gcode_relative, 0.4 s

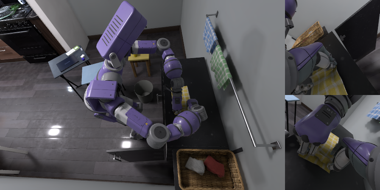R 537 -109 831, 0 8 -100, 1 100 8, 34, tips 15 22 124, 21 72 126, 4 72 125, -12 72 122. L 436 -114 818, 0 -1 -100, 1 100 -1, 0, tips 12 -43 125, 22 -46 124, 4 -51 126, -13 -47 122. Base. Camera 349 -537 1750, -14 52 -84, 99 3 -15

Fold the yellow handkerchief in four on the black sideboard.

T1 G91 G1 X0.0 Y-1.8 Z-16.2 A-0.2 B0.0 C0.0 S34.6
